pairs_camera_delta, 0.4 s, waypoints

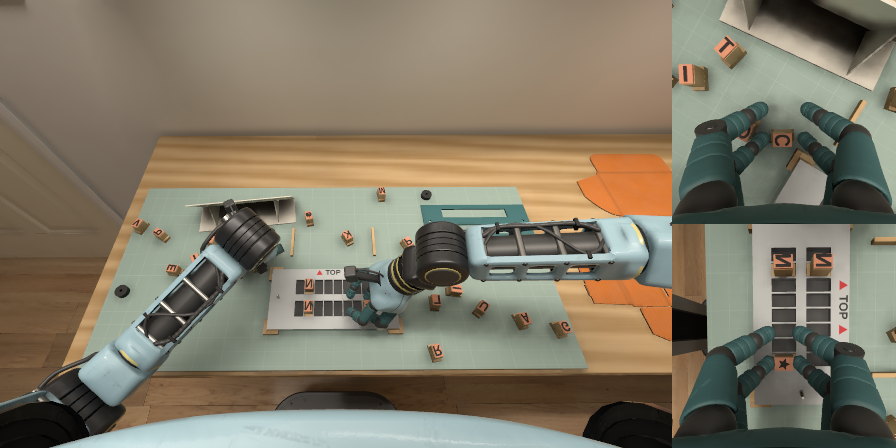R 46 148 588, -42 49 76, -1 -84 54, 16, tips 19 -16 131, 19 16 131, -19 17 131, -19 -17 131. L -170 61 652, -22 18 96, 86 -43 28, 32, tips 19 24 131, 19 -24 131, -19 -24 131, -19 23 131. Base. Head 0 57. Camera 1429, 0 -54 -84

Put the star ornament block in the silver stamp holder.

R: position x=+0 y=-1 z=-3 grip=+19 thumb thumb_x=+0 thumb_y=-10 thumb_z=+0 index index_x=+0 index_y=+10 index_z=+0 middle middle_x=+0 middle_y=+6 middle_z=-2 ring ring_x=+0 ring_y=-6 ring_z=-2 | L: position x=+0 y=+0 z=+0 grip=-17 thumb thumb_x=+0 thumb_y=-9 thumb_z=-1 index index_x=+0 index_y=+10 index_z=-1 middle middle_x=+0 middle_y=+9 middle_z=-1 ring ring_x=+0 ring_y=-10 ring_z=-1 | base forward=+0 left=+0 turn_left=+0.0
